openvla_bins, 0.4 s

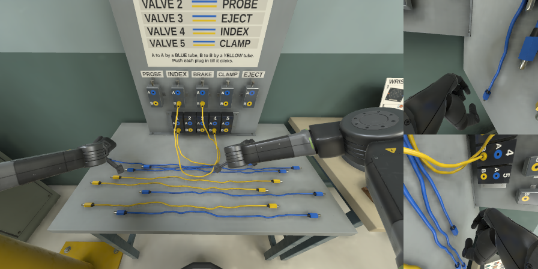R 233 104 654, 71 49 50, -7 -66 75, 13, tips 17 27 107, 17 67 108, 6 43 74, -10 40 66, -22 39 59. L -459 89 673, -70 41 59, -24 64 -73, 13, tips 17 -27 106, 17 -67 108, 7 -43 74, -10 -40 66, -21 -39 59. Base. Head 0 38. Camera 562, 0 -75 -66

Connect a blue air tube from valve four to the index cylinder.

128 129 128 128 130 129 36 128 128 128 128 128 128 128 128 128 128 128 128 128 128 128 128 129 128 128 126 128 36 128 128 128 128 128 128 128 128 128 128 128 128 128 128 128 128 128 128 128 128
